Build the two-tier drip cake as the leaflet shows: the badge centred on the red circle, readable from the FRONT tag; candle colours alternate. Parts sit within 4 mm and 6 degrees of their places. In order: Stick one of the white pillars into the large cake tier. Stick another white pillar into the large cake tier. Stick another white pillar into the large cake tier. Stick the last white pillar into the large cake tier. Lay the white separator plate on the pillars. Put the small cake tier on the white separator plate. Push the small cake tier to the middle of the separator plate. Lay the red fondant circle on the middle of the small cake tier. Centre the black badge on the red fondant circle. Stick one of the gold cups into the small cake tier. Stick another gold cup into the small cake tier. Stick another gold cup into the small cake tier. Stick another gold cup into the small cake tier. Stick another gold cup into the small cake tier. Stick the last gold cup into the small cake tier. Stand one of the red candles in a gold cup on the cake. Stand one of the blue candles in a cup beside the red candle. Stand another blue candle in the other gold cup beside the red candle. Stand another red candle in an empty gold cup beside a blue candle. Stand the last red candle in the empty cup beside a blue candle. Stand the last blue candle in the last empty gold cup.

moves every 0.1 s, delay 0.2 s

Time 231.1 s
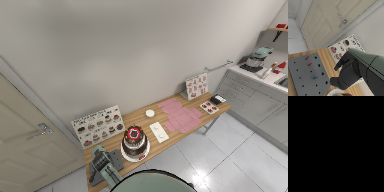C542 R421710312515597518418502557014t519533649i520580650m508552590r487549579e507666237 E513542

R477538485501497501500
R488531493501499501500
R496521498
R500511500
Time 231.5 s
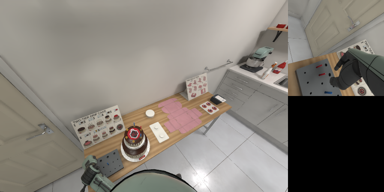C542 R408726304515596522415501553014t519533649i520580650m508552590r487549579e504666240 E513542

hold
hold
R500504500t500501500
R500510500t500505500i500497500
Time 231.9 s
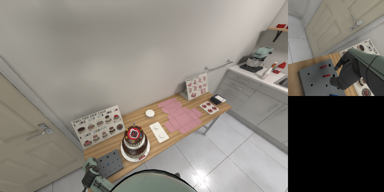C542 R407730304514597522415500553014t519533649i520580650m508552590r487549579e503666239 E513542

R501517500i500496500
R501521500t500505500
R500518500t500505500i501496500
R500511500t500504500i501496500
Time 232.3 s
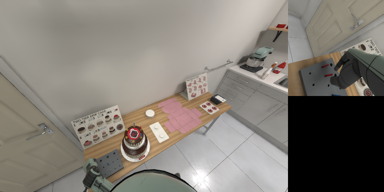C542 R407736304514597522415500553009t520537649i521577650m508552590r487549579e503666240 E513542

R500505500t500504500i501496500
Rt500504500i500496500
Rt500504500i500496500
Rt500505500i500496500
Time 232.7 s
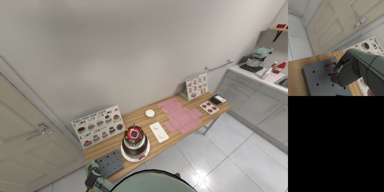C542 R407740304514597522415500553002t520542649i522573650m508552590r487549579e502666240 E513542

Rt499505500i500496500
Rt499505500i500496500
Rt500502499i500498499
Rt501504498i501496498m500500497r500500497
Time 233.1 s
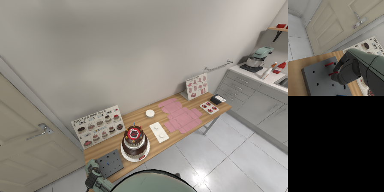C542 R407740304514597522415500553000t519546649i521569650m508552590r487549579e502666240 E513542

R500497500m500499496r500500496
R500492500t501506499i501494499
R500484500m500500496r500500497
R501476500r500501497
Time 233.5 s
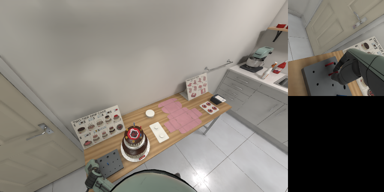C542 R407739304514597522415500553000t520546649i522569650m508552587r487549576e502666240 E513542

R505463505499501500500
R510452511498503499500m500501497r500501498
R517449519497505497500
R523452527496507497500
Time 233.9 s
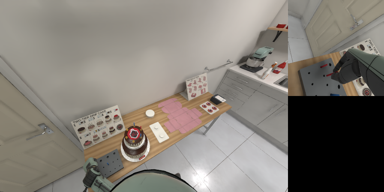C542 R409726305514597521416500554000t520547649i522568651m508552584r487550573e504666239 E513542

R528456533496509497500
R532461536496510497500
R535464538496511497500
R537466539497511498500
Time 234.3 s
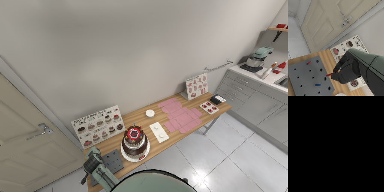C542 R420705317519597514422506563000t520547649i522568651m508553581r487550572e500666242 E513542

R538468539499511499500
R539471540500511500500
R540473540501510500500
R541475541502510500500
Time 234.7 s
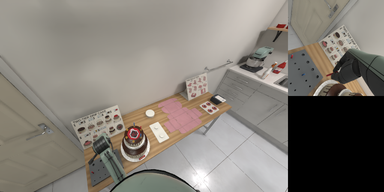C542 R436691333521597507433509574000t520547649i522568651m508553581r487550572e496665249 E513542

R542479541504510500500
R542482540505509500500
R538487536506508499500
R532492531506507499500
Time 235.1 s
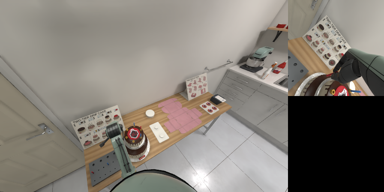C542 R454681351521598507445506583000t520547649i522568651m508553581r487550572e495664257 E513542

R523496522504504499500
R514499513503502498500
R507500506
hold
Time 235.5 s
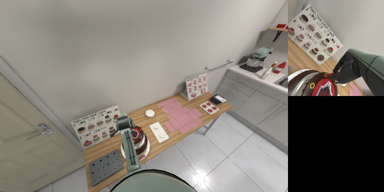C542 R466678363522597511451501587000t520547649i522568651m508553581r487550572e496663261 E513542

hold
hold
hold
R497501498502501501500
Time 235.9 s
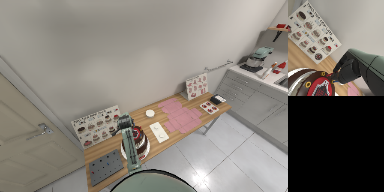C542 R468678364523596512452500588000t520547649i522568651m508553581r487550572e496663261 E513542

R495502497503501502500
R494503496503500503500
R495503496503500503500
R497505497502500501500
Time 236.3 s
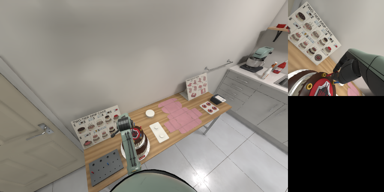C542 R466679363521597516453496588000t520547649i522568651m508553581r487550572e497664258 E513542

R499507500
R500508501
R500508500
R500505499
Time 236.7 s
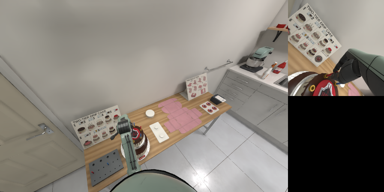C542 R465681362520596517453494588000t520547649i522568651m508553581r487550572e498665255 E513542

R500502500
R500500500
hold
Rt501504499i500496499
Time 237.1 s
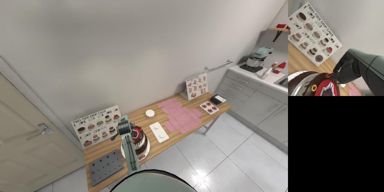C542 R465683362520596517453494588000t520547649i522568651m508553581r487550572e498665254 E513542

Rt500501500i500499500
R500500500t500499500i500501500
hold
Rt500499500i500501500
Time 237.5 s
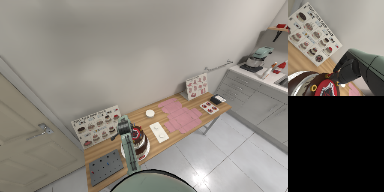C542 R465683362520596517453494588000t520546650i521569651m508553581r487550572e498665254 E513542

Rt500499500i500501500
Rt500497500i500503500
Rt500492499i499506499m500500502r500499502
Rt500490499i499509499m500499504r500499505
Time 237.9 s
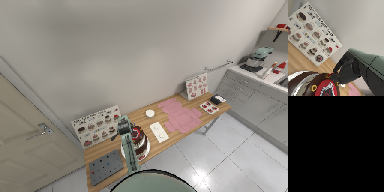C542 R465683362520596517453494588000t520544650i522571651m508553581r487550572e498665254 E513542

Rt500490500i499509500m500498505r500499506
Rt500494500i499505500m500499504
Rt500497500m500500503r500500503
Rm500501502
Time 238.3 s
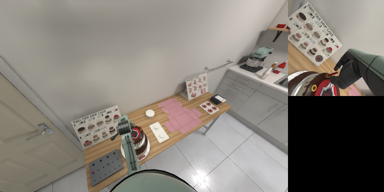C542 R465683362520596517453494588013t519534649i521580650m508551586r487549578e498665254 E513542

Rm500501502
R500499500m499501502
R500496500
R500492500
R500485500
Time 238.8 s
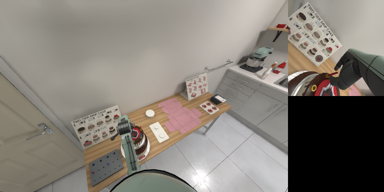C542 R465682362520596517453494588014t519533649i520580650m508553589r487549580e498665255 E513542

R498478498
R488474489499497500500
R476476478499495499500
R466493468499493499500
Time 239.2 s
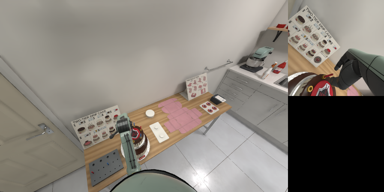C542 R462673360519597518451494587014t519533649i520580650m508553589r487549580e496664258 E513542

R461512463499492499500
R460523461498491499500
R461528462498491499500
R462531464498492499500
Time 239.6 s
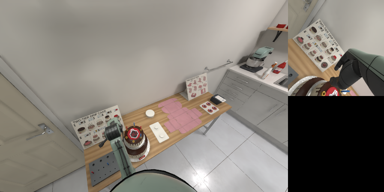C542 R446676345519596519441496581014t519533649i520580650m508553589r487549580e496665251 E513542

R462532465498492500500
R463532465499491500500
R464533464499491500500
R464534464499491500500
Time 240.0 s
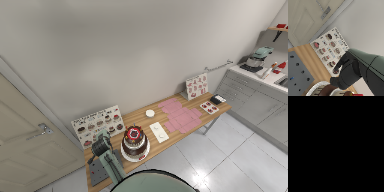C542 R430689329519596519431499573014t519533649i520580650m508553589r487549580e499666243 E513542

R464535465499491501500
R465536466499491501500
R465537466499491501500
R466539467499492501500
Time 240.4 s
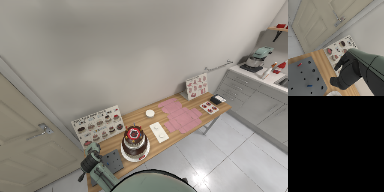C542 R414704314517596521422500563014t519533649i520580650m508553589r487549580e501666241 E513542

R469540470499492501500
R477539477499494501500
R485537485499496501500
R493528493
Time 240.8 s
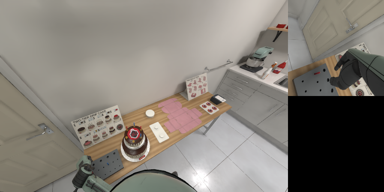C542 R401721301515596522416501554014t519533649i520580650m508553589r487549580e499666242 E513542

R498517498
R500508500
hold
hold
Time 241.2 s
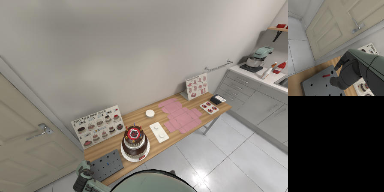C542 R398730299514597522415500553014t519533649i520580650m508553589r487549580e498666242 E513542

hold
R500505500t500504500i500497500
R500510500t500505500i501495500
R500516500t500505500
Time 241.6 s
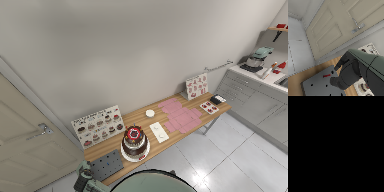C542 R399731299514597522415500553014t520533649i520580650m508553589r487549580e498666242 E513542

R500521500t500505500i501495500
R500518500t500504500i500496500
R500512500t500504500i500496500
R500506500t500504500i500495500
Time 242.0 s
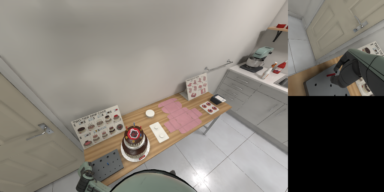C542 R398739299514597522415500553004t520540649i521574650m507553589r487549580e497666242 E513542

Rt499504500i500495500
Rt500505500i501495500
Rt500505500i501495500
Rt500503500
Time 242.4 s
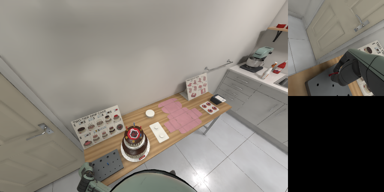C542 R398740299514597522415500553000t519544649i522569650m507553589r487549580e496666242 E513542

Rt500503499i500496499m500500499r500500499
Rt500504498i500496498m501500496r500500496
R501500500t501507498i501493498
R501496500m500500496r500500496
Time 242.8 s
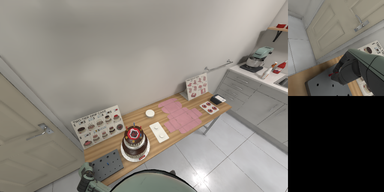C542 R398740299514597522415500553000t519545649i522567650m508553588r487549578e496666242 E513542

R500491500m500500496r500500497
R500484500
R501476501i501494498m500500497r500501498
R507462504500502500500
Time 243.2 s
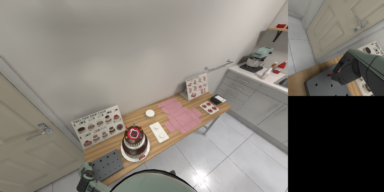C542 R399736299514597522415500553000t519545649i522567651m508553583r487549574e497666242 E513542

R516452508500505500500
R527450514499510500500
R537454519499513500500
R544459522499516500500
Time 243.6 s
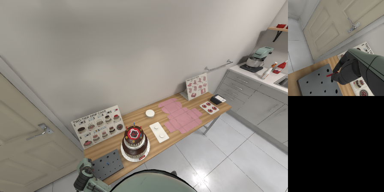C542 R405717302514597520419500559000t519545649i522567651m508553581r487550573e502666240 E513542

R548465524499518500500
R550468525499519499500
R552470525499519499500
R553471525499520499500
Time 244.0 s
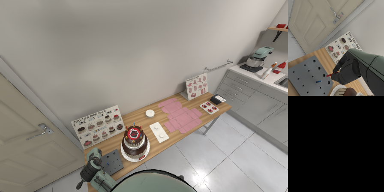C542 R426701312517597514437500578000t519545649i522567651m508553581r487550573e507666237 E513542

R554473525499521499500
R554474525499521498500
R555476524500520498500
R555477525501521498500
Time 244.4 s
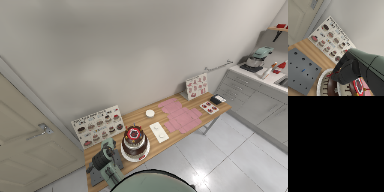C542 R449688322520598506463502593000t519546649i522567651m508553581r487550573e507666235 E513542

R555480525501521497500
R551484524501518497500
R543489521501515496500
R530493516502511496500
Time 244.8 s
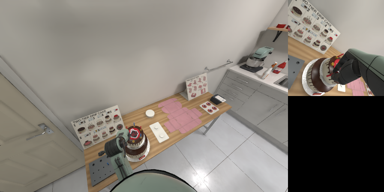C542 R473680332522597500491502600000t519546649i522567651m508553581r487550573e504666238 E513542

R518496510502507498500
R509498505
R503500502500501499500
R500500500
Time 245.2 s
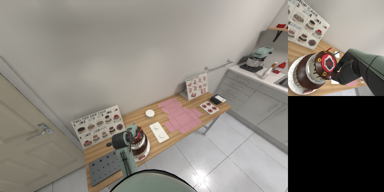C542 R482678337525597499503500600000t519546649i522567651m508553581r487550573e502666241 E513542

R500500500500500499500
hold
R499500500
R498500500502500500500
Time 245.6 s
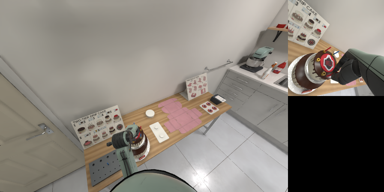C542 R483678337526597499503500600000t519546649i522567651m508553581r487550573e502666241 E513542

R497501500503500500500
R496503500504500499500
R494504500506500499500
R494503500506500500500
